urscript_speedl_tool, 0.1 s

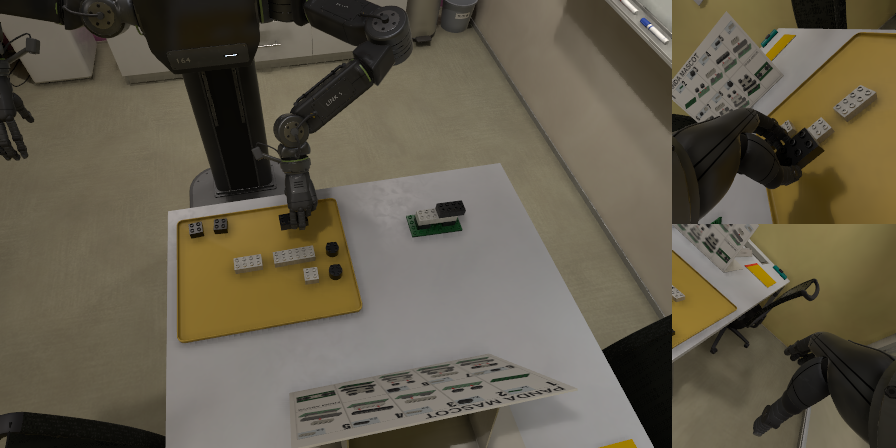R -596 651 669, 0 100 0, 20 0 -98, 81, tips 13 -10 103, 18 89 104, 3 90 105, -11 90 102, -24 88 86. L -80 864 632, 0 100 0, -20 0 98, 27, tips 13 -19 104, 20 -59 105, 5 -58 105, -8 -35 47, -18 -34 43. Base. Camera 1709, 1 81 58, 100 -1 0

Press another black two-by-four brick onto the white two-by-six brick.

speedl(in_tool([0.000, 0.000, 0.000, 0.00, 0.00, 0.00]), a=5) # right
rq_move(0) # right
set_thumb([0.000, 0.000, 0.000]) # right
set_index([0.000, 0.000, 0.000]) # right
set_middle([0.000, 0.000, 0.000]) # right
set_ring([0.000, 0.000, 0.000]) # right
set_little([0.000, 0.000, 0.000]) # right
speedl(in_tool([-0.236, -0.014, -0.023, -0.03, -0.04, 0.04]), a=5) # left
rq_move(217) # left
set_thumb([0.000, 0.000, 0.000]) # left
set_index([0.000, 0.000, 0.000]) # left
set_middle([0.000, 0.000, 0.000]) # left
set_ring([0.000, 0.000, 0.000]) # left
set_little([0.000, 0.000, 0.000]) # left
set_base([0.000, 0.000, 0.00])
